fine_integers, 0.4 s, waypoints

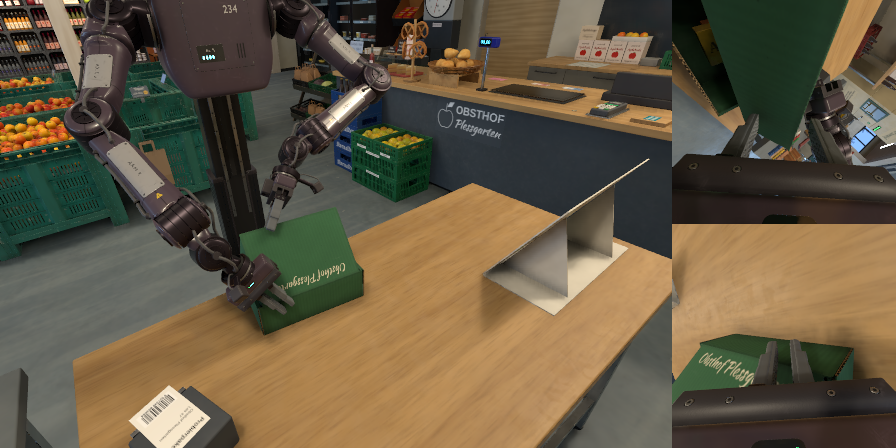R 593 -79 863, 19 56 -81, -2 -82 -57, 14. L 459 -48 980, 52 -59 -62, 75 -2 66, 60. Base. Camera 1169 -241 1427, -75 39 -53, 49 87 -5
59337,-7933,86278,-25231,993,-2279,1425,45877,-4841,97992,17776,13552,751,5955,0,0,0

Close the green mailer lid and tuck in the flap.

59319,-7928,86252,-25228,1012,-2272,2519,45107,-4753,96696,17527,12958,1566,3572,2,3,0
